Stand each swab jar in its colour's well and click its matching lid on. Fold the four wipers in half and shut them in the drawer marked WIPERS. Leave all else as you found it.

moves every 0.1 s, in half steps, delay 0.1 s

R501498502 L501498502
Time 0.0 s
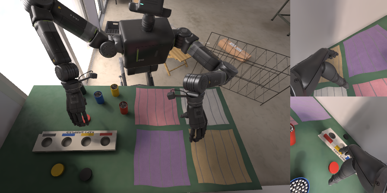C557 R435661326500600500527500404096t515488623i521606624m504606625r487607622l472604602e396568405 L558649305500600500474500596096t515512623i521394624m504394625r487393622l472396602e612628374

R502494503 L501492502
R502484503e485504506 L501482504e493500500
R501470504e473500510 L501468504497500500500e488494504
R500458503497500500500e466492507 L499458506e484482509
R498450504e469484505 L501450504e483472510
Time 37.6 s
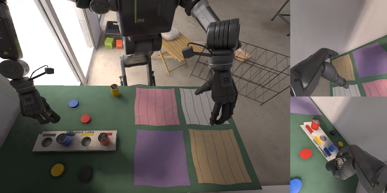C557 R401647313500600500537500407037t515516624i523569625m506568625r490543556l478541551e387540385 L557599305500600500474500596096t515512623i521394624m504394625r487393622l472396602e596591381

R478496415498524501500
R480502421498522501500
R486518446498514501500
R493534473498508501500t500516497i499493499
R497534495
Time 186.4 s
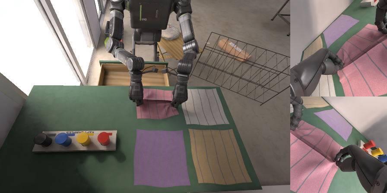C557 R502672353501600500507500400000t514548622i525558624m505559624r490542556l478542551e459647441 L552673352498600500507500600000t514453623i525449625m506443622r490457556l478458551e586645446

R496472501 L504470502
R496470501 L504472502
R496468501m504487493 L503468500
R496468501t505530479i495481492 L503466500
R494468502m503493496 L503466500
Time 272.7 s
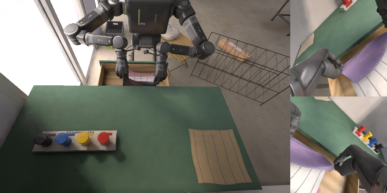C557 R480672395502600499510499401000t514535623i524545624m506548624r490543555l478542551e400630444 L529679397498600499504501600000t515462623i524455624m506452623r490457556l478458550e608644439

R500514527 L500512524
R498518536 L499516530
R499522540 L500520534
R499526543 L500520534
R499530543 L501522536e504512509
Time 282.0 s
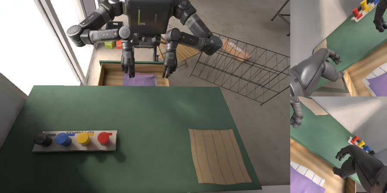C557 R489658393503599486510486402030t515524624i524569625m506569626r490540566l479539559e408628436 L541658395498599485504515599031t515476624i524431626m506431625r490460566l478461560e618635442

R535502446492498499500 L535502446493500500500
R542502435492500499500 L542502435490500500500e523492518
R545502429489500498500 L547502427488500501500e522492517
R549502424489498498500e549500472 L549502424488500501500e518494514
R549504421489498498500e552500473 L549502421488500501500e513498511
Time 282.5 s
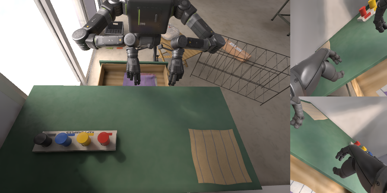C557 R498659379504598480511479403030t515524624i524569625m506569626r490540566l479539559e417630430 L549659380498598479504521598031t515476624i524431626m506431625r490460566l478461560e623634446

R547502422489498498500e554500476 L547502422488500501500
R547504425489498498500e555506478 L549504424488500501500
R549500424486498498500e558504478 L549502424488500501500
R549502424488498497500e561504479 L546502423488500501500
R547502422489498498500e563502482 L545500421488500501500
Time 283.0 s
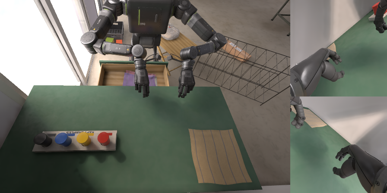C557 R511660358506596471513471405030t515524624i524569625m506569626r490540566l479539559e431630424 L562660360497596471504529596031t515476624i524431626m506431625r490460566l478461560e625633447

R546502423489498498500e567500484 L546502423487500499500
R547504425489500498500e571498486 L546502423487498499500
R547502425488498497500 L546502423490498500500
R543502430489498498500 L540502429490500500500
R538500436489498498500 L537502439490500500500
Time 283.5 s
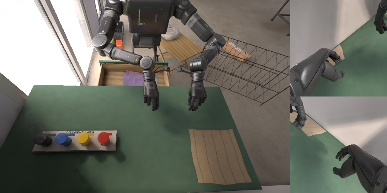C557 R523661338507593463514463408030t515524624i524569625m506569626r490540566l479539559e448630420 L573661339497593462503538593031t515476624i524431626m506431625r490460566l478461560e622633444

R530500449492500499500 L527500451491500501500
R522500462493500497500 L522498462493500500500
R514498475494500499500 L514498475
R507498485 L508498487
R503496493497500500500 L501498494
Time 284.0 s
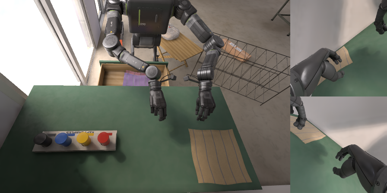C557 R531662326508590458514457411030t515524624i524569625m506569626r490540566l479539559e462629419 L581662327497590457503543590031t515476624i524431626m506431625r490460566l478461560e618633441

hold
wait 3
L498496501
R495496503 L497494502
hold
hold
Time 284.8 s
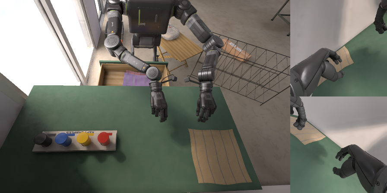C557 R531662324508590457514456411030t515524624i524569625m506569626r490540566l479539559e463629419 L581662326497590457503543590031t515476624i524431626m506431625r490460566l478461560e617633440

hold
B500501500
B502507500
B504519500
B507533500
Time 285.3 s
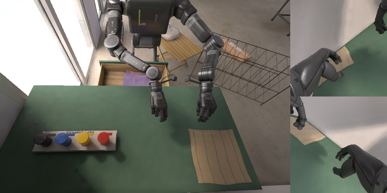C557 R532662324509590457514456411030t515524624i524569625m506569626r490540566l479539559e463629419 L582661326497590457503543590031t515476624i524431626m506431625r490460566l478461560e618633440

L507502500498500501500 B509545500
B512552500
B513557500
B513558500
B511555500
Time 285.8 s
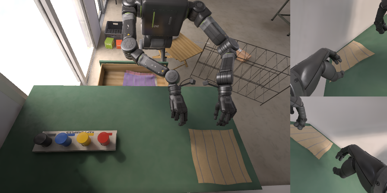C557 R558662319508590457514456411030t515524624i524569625m506569626r490540566l479539559e486629415 L608662320497590456503544590031t515476624i524431626m506431625r490460566l478461560e641633436

B510548500
R492496503 B508538500
B506525500
B503511500
hold
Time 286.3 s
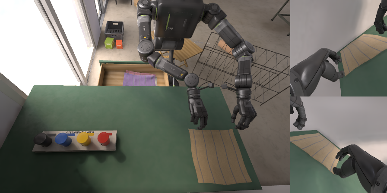C557 R578662316508590457514456411030t515524624i524569625m506569626r490540566l479539559e508629411 L629662317496590456503544590031t515476624i524431626m506431625r490460566l478461560e663633432

hold
hold
L507500503
hold
hold
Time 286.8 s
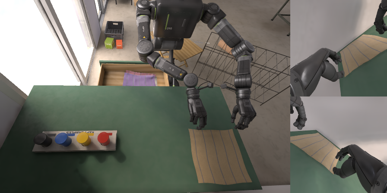C557 R577662316508590457514456411030t515524624i524569625m506569626r490540566l479539559e509629411 L628662317497590456503544590031t515476624i524431626m506431625r490460566l478461560e664633432

hold
hold
hold
hold
R498498501 L499498498
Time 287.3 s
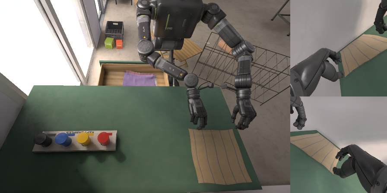C557 R577662316508590457514456411030t515524624i524569625m506569626r490540566l479539559e509629411 L628662317497590456503544590031t515476624i524431626m506431625r490460566l478461560e664633432

R498500497 L498500497
R496504491497500500500 L496504491497500500500
R497506485494500499500 L497506485494500499500
R496512481494500499500 L497510478493500500500
R498514477493500497500e527498503 L494512475493500500500
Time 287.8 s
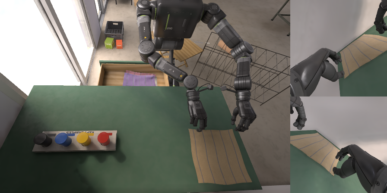C557 R577663313509589455514454412030t515524624i524569625m506569626r490540566l479539559e511629411 L628663314497589454503546589031t515476624i524431626m506431625r490460566l478461560e662634431

R497516475493500497500e531492502 L495516472493500500500
R494514475492500499500e533496501 L496516473
R494514482e532502504 L496516481496500501500
R496516491e528506505 L496514488497500500500
R499512496e523504505 L499512496
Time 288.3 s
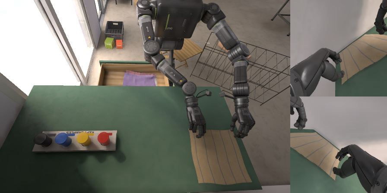C557 R577668307509587451514450414030t515524624i524569625m506569626r490540566l479539559e517629411 L627668307496587451503550587031t515476624i524431626m506431625r490460566l478461560e656636427

R498510501 L497510500
R498508501 L498508501
R497508502 L497506502
R497508502 L500506503
R498506504 L498506504
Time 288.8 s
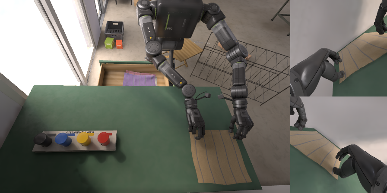C557 R577671306509587451514450414030t515524624i524569625m506569626r490540566l479539559e520630412 L627671307496587450503550587031t515476624i524431626m506431625r490460566l478461560e654637427

L498504501
R498502504
hold
hold
R498502504t500499501 L498500504
R497502507 L497500507
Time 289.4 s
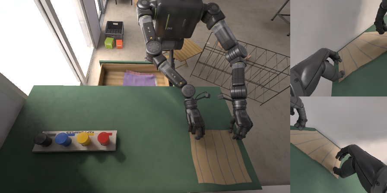C557 R577672306509587451514450414029t515525624i524569625m506569626r490540566l479539559e520630412 L627672307496587450503550587030t515476624i524431626m506431625r490460566l478461560e654638427

R497500512 L497500512
R497500517t501497501 L498498518
R497500524t501495501 L499498526
R497498530t501494501 L498496531t500504501
R497498537t500492501 L497496537t500504501
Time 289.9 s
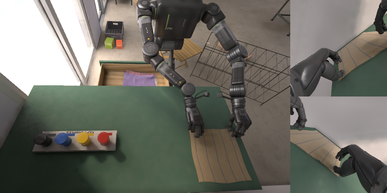C557 R577672309509587451514450415026t515529624i524569625m506569626r490540566l479539559e516632412 L627672310496587450503550587027t515473624i524431626m506431625r490460566l478461560e657639429

R496498540t500492501 L496496540t500505501
R496500542t500492501 L497498541
R496500542t500492501e468506500 L496498542
R497500544t500492501e471504501 L497500541t500504501
R497500544t500491501e472506503 L496500542
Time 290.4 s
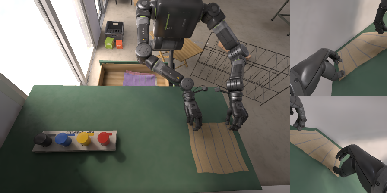C557 R577672318509586451513450415028t515527624i524569625m506569626r490540566l479539559e506635412 L627672320496587450503550587029t515475624i524431626m506431625r490460566l478461560e663643436

R497502544e474510501 L496500542t500504501
R497502544t500491501 L497500541t500505501
R497502544 L497498541t500506500
R497502544 L497498541
R497502544t499491501 L496500542t499507500e522500524
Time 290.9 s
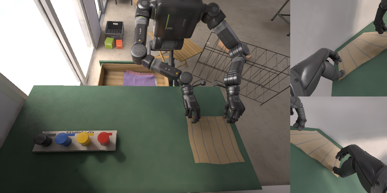C557 R576672328510586450514450415029t515526624i524569625m506569626r490540566l479539559e499636413 L626672330496587450503550587029t515475624i524431626m506431625r490460566l478461560e669645442

R497502544 L496500542
R497502544t499490501 L496500542
R497502544 L496500542
R497502544t500490501e486504505 L497500541t500506501
R497502544e486504505 L497500541
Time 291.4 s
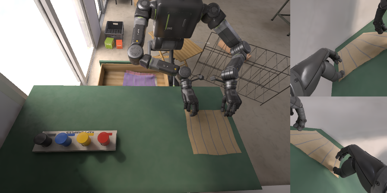C557 R576672338510586450513449415029t515525624i524569625m506569626r490540566l479539559e494639414 L626672340496587450503550586030t515475624i524431626m506431625r490460566l478461560e674645449

R497502544e488506504 L497500541
R497504544e488510504 L496500542
R497504544e489508505 L496500542
R496504542e491508504 L497500541
R496504540e493508505 L498500538t500506501
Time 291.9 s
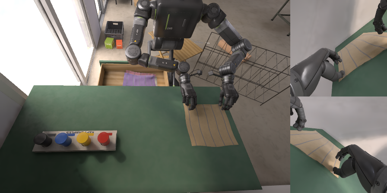C557 R576671348510586450513449415030t515524624i524569625m506569626r490540566l479539559e491640415 L626672350496587450503550586030t515476624i524431626m506431625r490460566l478461560e679645455

R497504534e495508503 L497500534
R498504528 L497500527t500506502
R497504524 L498500521
R497504517 L498500514
R498502511 L497500510
